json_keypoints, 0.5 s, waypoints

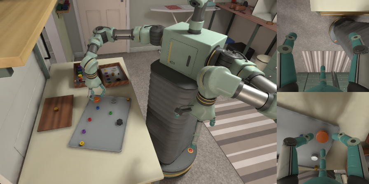R 453 -342 51, 0 0 -100, -88 -47 0, 57, tips 0 -37 147, 32 18 147, -32 18 146. L 363 269 240, 0 0 -100, 0 -100 0, 142, tips 0 82 147, 71 -41 147, -71 -41 147. Base. Camera 802 389 764, -53 -53 -66, -72 69 3
{"right": {"points": [452.9, -341.8, 170.5, 486.7, -323.5, 50.5, 418.8, -359.9, 50.5], "thumb": [0.0, -36.8, 146.5], "index": [31.5, 18.3, 146.7], "middle": [-31.6, 18.0, 146.3]}, "left": {"points": [363.7, 269.3, 360.2, 363.5, 188.2, 240.2, 363.5, 350.3, 240.1], "thumb": [0.0, 82.0, 146.6], "index": [71.1, -41.0, 146.5], "middle": [-71.1, -41.0, 146.5]}, "base": [0.0, 0.0, 0.000]}

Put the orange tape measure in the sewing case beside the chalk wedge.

{"right": {"points": [452.5, -342.1, 146.9, 486.4, -323.8, 26.9, 418.2, -360.4, 27.0], "thumb": [0.0, -36.9, 146.5], "index": [31.5, 17.8, 146.0], "middle": [-32.6, 18.7, 146.2]}, "left": {"points": [363.8, 269.4, 360.1, 363.7, 188.2, 240.2, 363.7, 350.3, 240.0]}, "base": [-0.1, 0.0, 0.000]}
